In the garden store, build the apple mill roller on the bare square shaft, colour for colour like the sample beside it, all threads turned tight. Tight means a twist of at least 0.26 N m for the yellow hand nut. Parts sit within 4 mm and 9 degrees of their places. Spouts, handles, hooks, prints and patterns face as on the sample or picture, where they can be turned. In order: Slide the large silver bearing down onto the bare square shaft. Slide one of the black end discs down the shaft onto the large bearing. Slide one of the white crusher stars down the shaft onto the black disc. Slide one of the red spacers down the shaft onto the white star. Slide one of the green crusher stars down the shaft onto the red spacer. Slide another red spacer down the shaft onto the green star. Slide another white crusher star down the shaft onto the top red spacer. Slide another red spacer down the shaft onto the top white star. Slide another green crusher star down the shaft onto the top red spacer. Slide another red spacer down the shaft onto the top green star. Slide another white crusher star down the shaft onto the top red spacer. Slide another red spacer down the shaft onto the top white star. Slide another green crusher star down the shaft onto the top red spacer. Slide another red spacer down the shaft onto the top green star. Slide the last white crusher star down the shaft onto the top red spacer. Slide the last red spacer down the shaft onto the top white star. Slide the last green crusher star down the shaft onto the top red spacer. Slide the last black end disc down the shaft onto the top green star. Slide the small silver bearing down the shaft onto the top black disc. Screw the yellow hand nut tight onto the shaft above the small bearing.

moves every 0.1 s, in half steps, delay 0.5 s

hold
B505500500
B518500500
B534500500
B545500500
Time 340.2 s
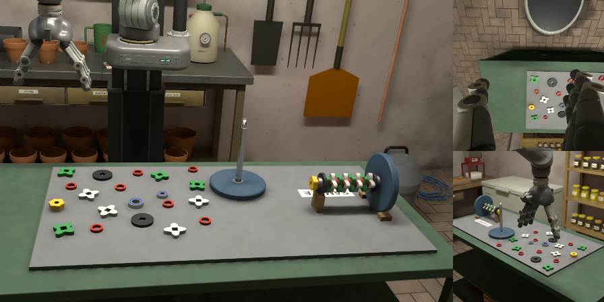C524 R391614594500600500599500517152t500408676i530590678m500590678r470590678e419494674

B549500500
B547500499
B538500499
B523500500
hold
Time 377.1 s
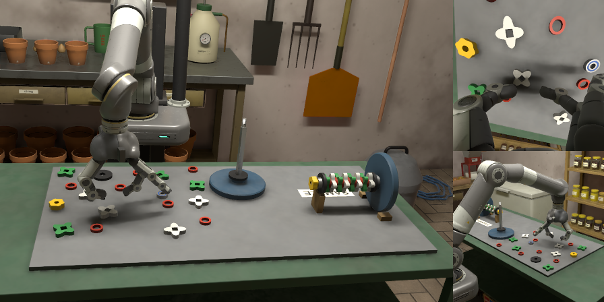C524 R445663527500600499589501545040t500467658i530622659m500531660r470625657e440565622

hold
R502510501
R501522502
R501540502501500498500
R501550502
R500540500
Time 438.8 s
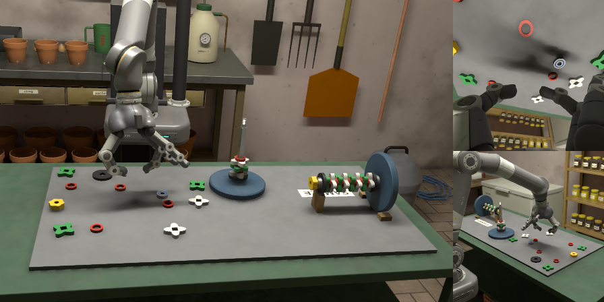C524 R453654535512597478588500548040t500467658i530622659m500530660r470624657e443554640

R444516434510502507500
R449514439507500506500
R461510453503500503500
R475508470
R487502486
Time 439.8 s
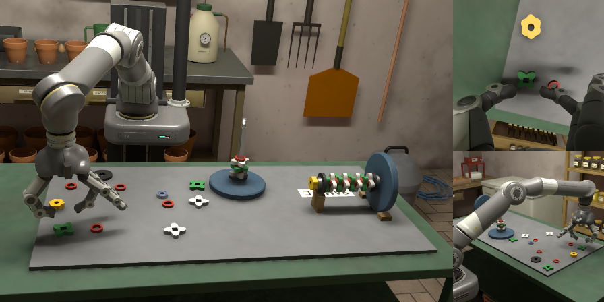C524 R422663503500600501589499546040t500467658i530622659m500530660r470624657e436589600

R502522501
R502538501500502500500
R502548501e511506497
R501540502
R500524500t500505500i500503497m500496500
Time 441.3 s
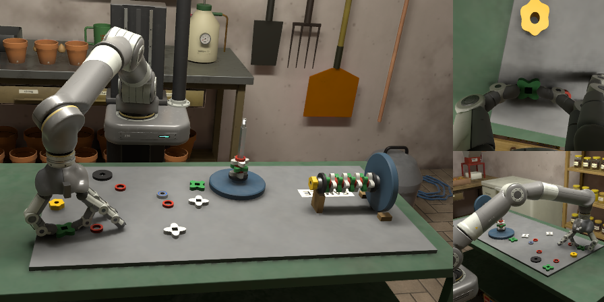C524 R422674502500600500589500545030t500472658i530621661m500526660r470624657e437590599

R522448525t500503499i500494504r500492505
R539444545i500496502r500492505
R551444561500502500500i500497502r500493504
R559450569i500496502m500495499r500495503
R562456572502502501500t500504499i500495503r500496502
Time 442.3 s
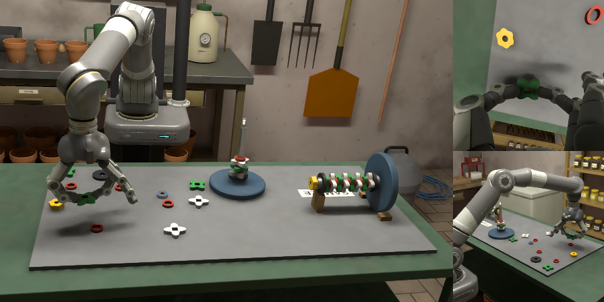C524 R434658515500600499590500544029t500471658i530607670m500524660r470604671e443573613

R564466575
R566466575502502499500
R566466575504504499500
R566464575
R567466571502502501500
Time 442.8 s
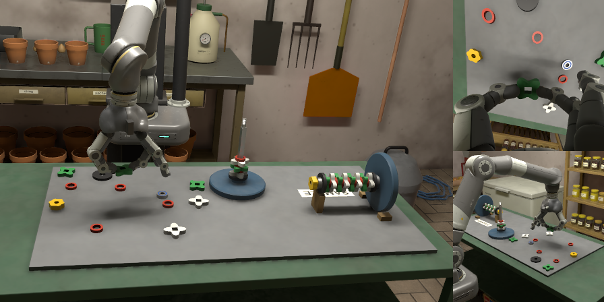C524 R452648536500600499591501542029t500472658i530601673m500524660r470601673e448558634

R569466572
R569466570502502501500
R572466569
R575464565502502499500
R578464562
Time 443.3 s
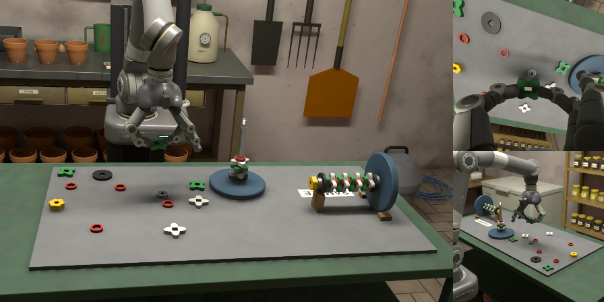C524 R470638557500600499592501540029t500472658i530600674m500524660r470601673e448550652

R580466554500502500500
R588466542500504500500
R592468527
R590476497502502499500
R580484467e561522453
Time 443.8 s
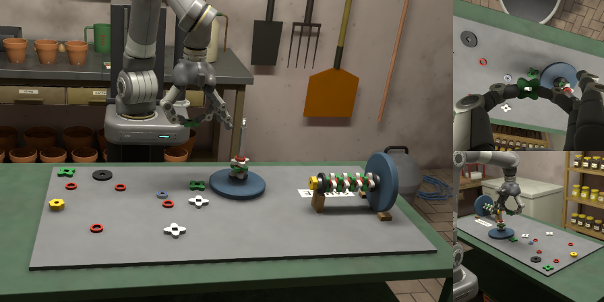C524 R492628579500600500593500538029t500472658i530600674m500524660r470600673e446546666

R559494448
R539502445
R519502456
R508502471
R503500488
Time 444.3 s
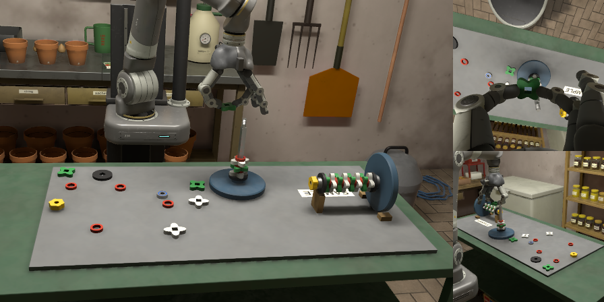C524 R516619585500600500594501535029t500472658i530600674m500524660r470601673e456549659

hold
hold
hold
R498504499500502500500t500503498i500501499
R498510499501504502500i500502499m500496499r500502499
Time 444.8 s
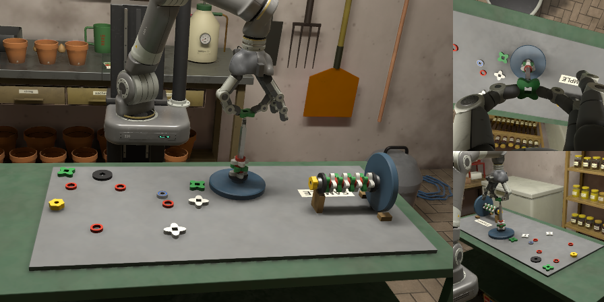C524 R524619574500600500594500535029t500472658i530600674m500524660r470600673e463554651

R498514499i500504498r500503498
R501516498i500505498r500504498
R500520500t500502499i500504498r500505498
R498526499i500504497m500497499r500505498
R498530499i500504497r500504498
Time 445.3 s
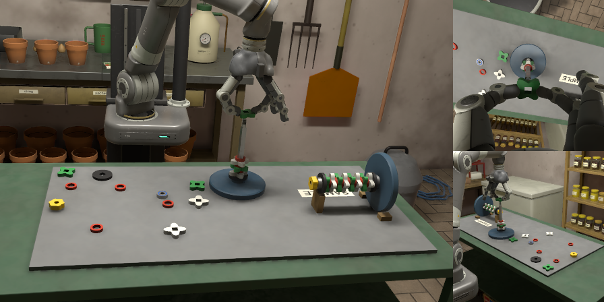C524 R524620573500600500594500535029t500472658i530600674m500524660r470600673e463554651

R500528500498500499500r500502498
R499532502485500494500r500502498
R499538502470500489500
R497542503464500487500
R498548501462498487500
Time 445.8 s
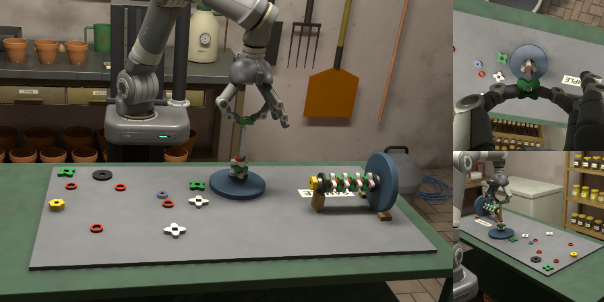C524 R524626573499600501594501534029t500472658i530606670m500524661r470608670e464554650

R498550501462498487500
R498548501463500485500
R498546499465500486500
R498540501466500488500
R499528502479498492500
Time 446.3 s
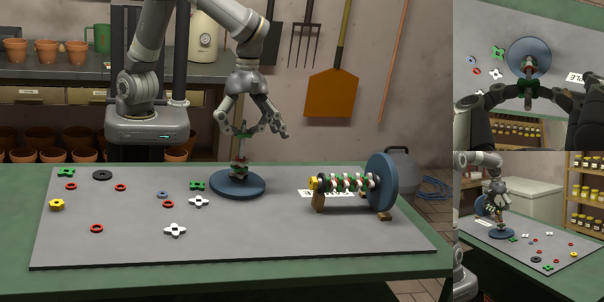C524 R524635573505598483594501533030t500472658i530609669m500525661r470610668e458550659

R502514501
R500508500t500501500m500499500
Rt500499500m500501500
Rt500498500m500503500
Rt500496500m500504500
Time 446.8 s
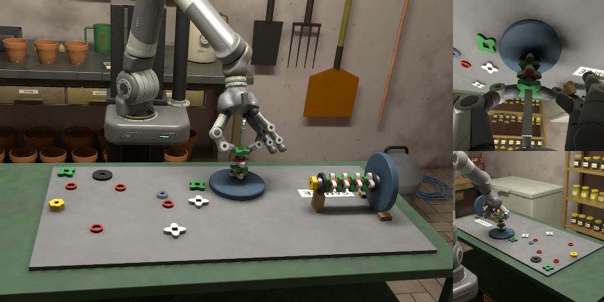C524 R524648573516586451594501533031t500472658i530609669m500526661r470610668e449546669

hold
Rm500502500
Rt500499500i500508495r500507495
Ri500511492m500500499r500511492
Rt500501500i500511491r500510492
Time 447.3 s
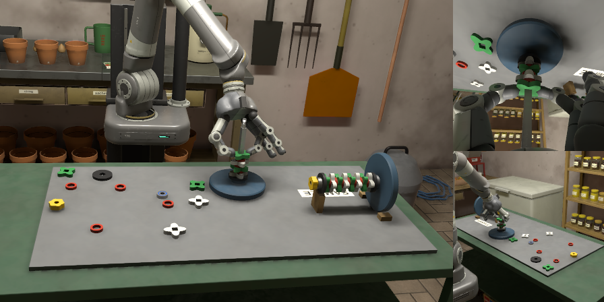C524 R524650573518584449594500534033t500471658i530609669m500527661r470610668e449546670

Rt500501500i500508493r500508494
Rr500505496
Ri500503498
Ri500502499r500501499
R499492504
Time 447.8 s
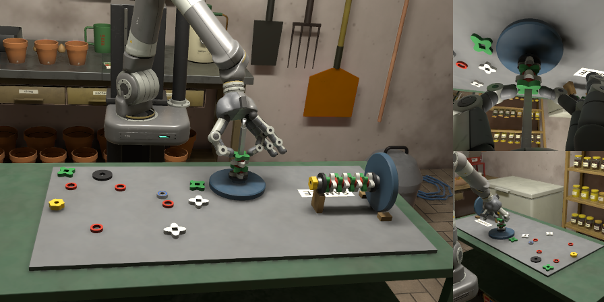C524 R524650573518584449594500534039t500467658i530615664m500530661r470616664e449546670

R494482513
R486480535
R480478555m500499500
R482456555500502500500t500503499i500499501m500495498r500499501
R485430544t500502500i500500499m500498500r500501500
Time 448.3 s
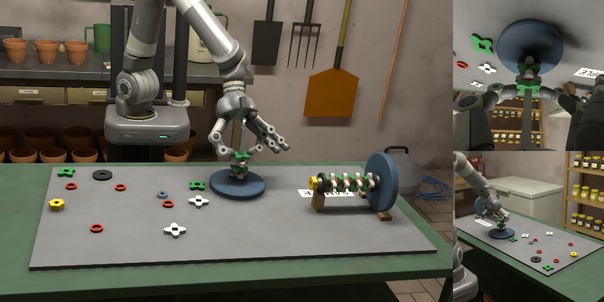C524 R524650573518584449594501534038t500468658i530625657m500529660r470624657e449546670

R490410526506506502500t500504499i500499501m500495498r500498502
R496396513510510503500t500501501i500501499m500501501r500500499
R499392502513514506500i500504496
R496392493513516506500i500503497m500502501r500505496
R486398477513516504500i500503497r500503497
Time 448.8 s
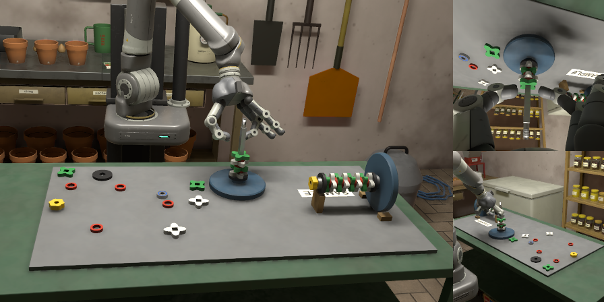C524 R520641584518584448594500534034t500469657i530624658m500527659r470624657e439545677

R469406462516516503500r500503497
R454422445516516503500r500504496
R443444429514518502500r500505496
R435464421514518502500
R430482417514516502500
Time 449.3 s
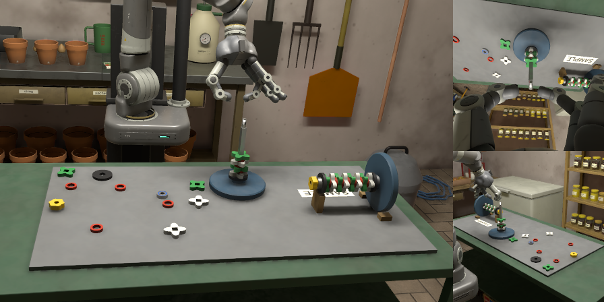C524 R517610585509589456598501522033t500471658i530622659m500527660r470622660e436545680

R428500417512516501500
R430516419512516501500
R436538427512516501500
R444562436513516499500
R455580447513516499500e528518452
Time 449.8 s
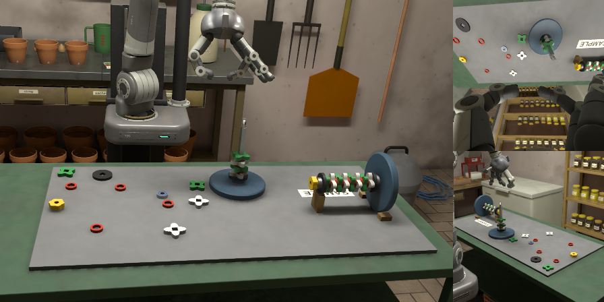C524 R503596569503594467600500508033t500471658i530622659m500527660r470624658e443545672

R463590456513516499500
R474598467511514499500
R478602475511516497500
R484604483511516497500
R489606486511514497500
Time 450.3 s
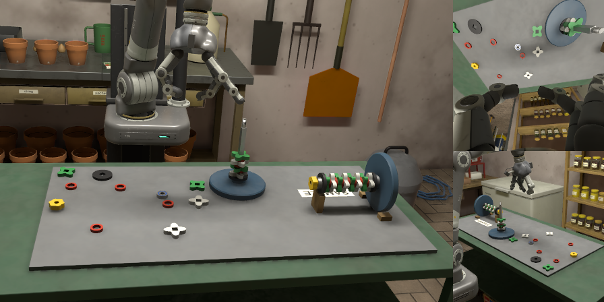C524 R485606549498598479600500493033t500471658i530622659m500527660r470625657e451549657

R492606491511514497500
R495602494511514497500
R499594498507510498500
R501578498503504497500
R498552501501502498500
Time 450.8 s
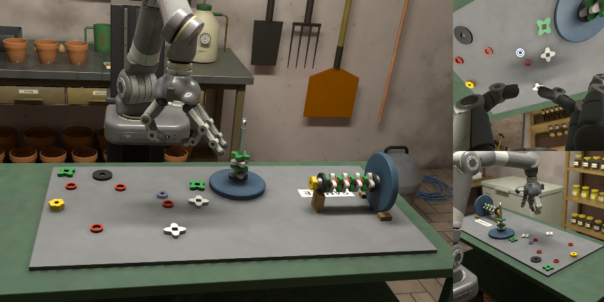C524 R479638542498600493597500477033t500471658i530622659m500527660r470625657e458556642

R498530499e510506495
R501514502
R500504500
hold
hold
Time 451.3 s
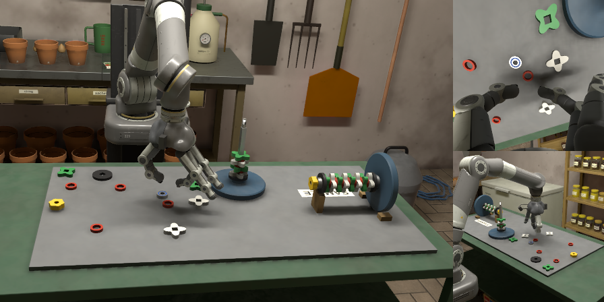C524 R478661541500600500595500469033t500471658i530622659m500527660r470625657e461561633

R502508501
R502522501
R502538501
R500548500
R500542500
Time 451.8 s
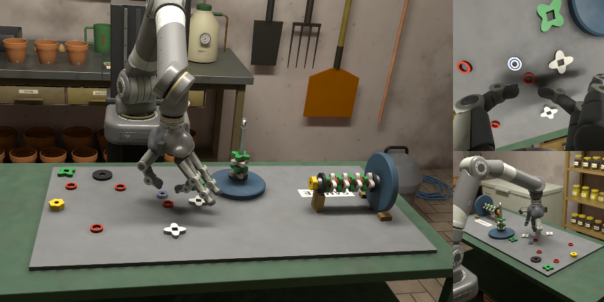C524 R478663541500600500595500469033t500471658i530622659m500527660r470625657e462562633

R500526500t500504500i500502498m500496500
R500512500t500505500m500495500
R498504499m500495500
Rt500504500i500503497m500495500
Rt500499500m500499500
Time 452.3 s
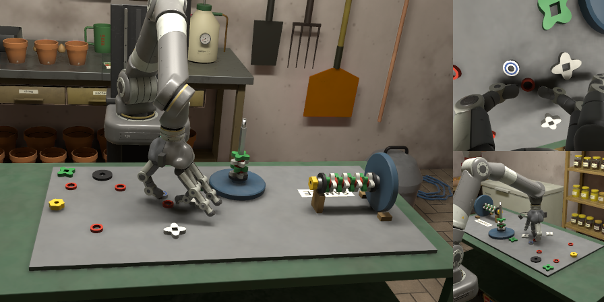C524 R479673541500600500595500469033t500471658i530622659m500527660r470625657e463564630

R500500500t500499499i500503497m500498499r500499501
Rt500501498i500500499m500496497r500496504
Ri500498501m500496498r500494505
R500490500t500503499i500497502m500495499r500493506
R499478502i500497502m500496499r500493506
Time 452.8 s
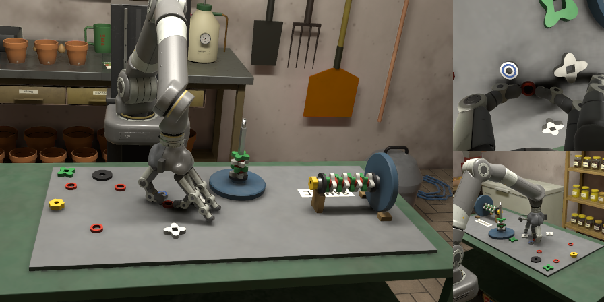C524 R478674541500600500595500469024t500475659i530621660m500522661r470625657e463564630

R499458502t500503499i500499501r500492506
R502438501500496500500t500504499i500501500m500497499r500495504
R507416504500488500500i500501499r500497502
R510404507502482501500
R516398511502478501500i500498501
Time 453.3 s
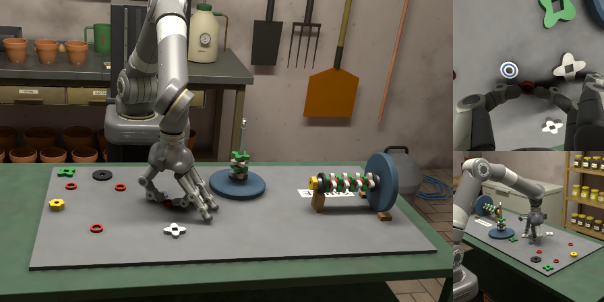C524 R479673541500600500595500469021t500475657i530613666m500520659r470619662e463564630

R521400514502474501500i500497502r500499500
R525400520500474500500i500497502r500498501
R529402521500474500500i500497502r500497502e502490521
R536404525502474501500m500497499r500496502
R544412529502474501500t500503498i500499500
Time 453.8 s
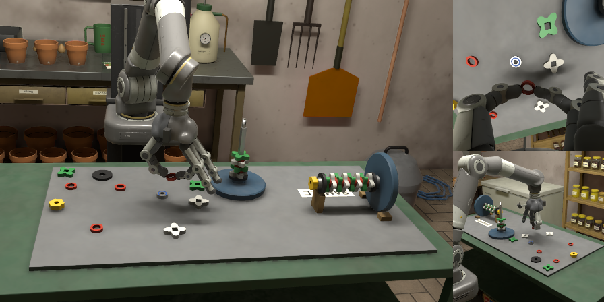C524 R481649542500600500598500481021t500476658i530611668m500520659r470612668e459559637

R553424538502474501500
R568438547502472501500i500499500r500498501
R578464554502474501500i500498501r500499501
R583486557500474500500
R583504559500474500500
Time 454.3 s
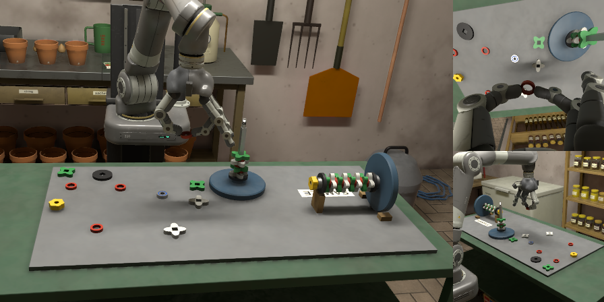C524 R489625548500600499600500504021t500476658i530607670m500520660r470607670e458556642

R579518558502476501500
R567526549502482501500
R553524538500488500500
R536516527
R521510514
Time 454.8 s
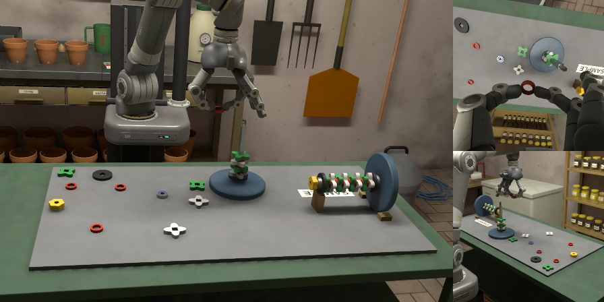C524 R509613562500600499595500530021t500476658i530605671m500520660r470605671e460554648

R508506507
hold
hold
hold
R501504498498500501500
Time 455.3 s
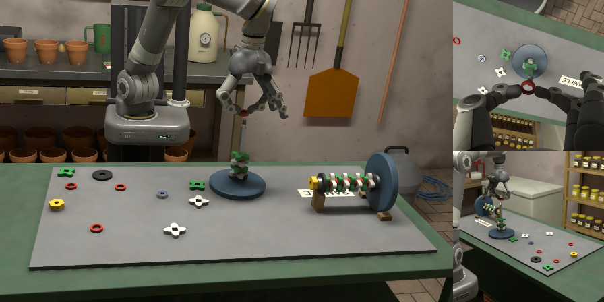C524 R524619573499600500591501541021t500476658i530605671m500520660r470605671e464554651

R501506498494500505500
R501510498494500505500
R499516498
R498524499
R499528502
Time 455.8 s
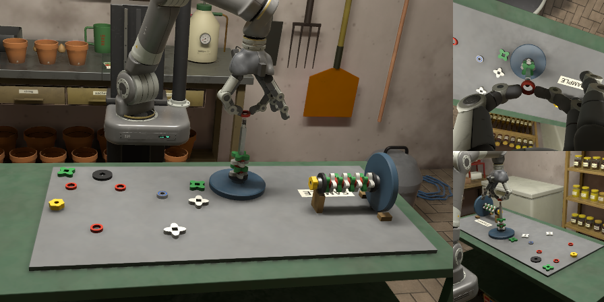C524 R524619573499600500591501541021t500476658i530605671m500520660r470605671e464554652

R500528500
R500528500499500498500
R498530499485500494500
R498532501472498488500
R496534505467498484500
